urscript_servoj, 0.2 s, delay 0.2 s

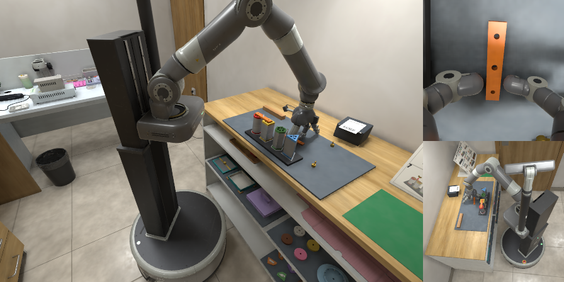R joints -11 44 11 97 -25 47 -37, 604 190 19, 0 0 -100, 60 80 0, 23, tips 0 -24 158, 30 124 157, 0 22 161, -30 125 157. Torso joints 775. Base. Camera 406 -704 605, -20 79 -58, 97 23 -2
servoj([-0.1873, 0.7691, 0.1990, 1.6939, -0.4293, 0.8120, -0.6386])
rq_move(217)
set_thumb([0.000, -0.024, 0.158])
set_index([0.030, 0.124, 0.157])
set_middle([0.000, 0.022, 0.161])
set_ring([-0.030, 0.125, 0.157])
set_torso([0.775])
set_base([0.000, 0.000, 0.0000])

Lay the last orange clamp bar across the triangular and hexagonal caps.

servoj([-0.1880, 0.7728, 0.1983, 1.6936, -0.4290, 0.8076, -0.6361])
rq_move(235)
set_thumb([0.000, -0.019, 0.158])
set_middle([0.000, 0.016, 0.160])
set_base([0.000, 0.000, -0.0004])
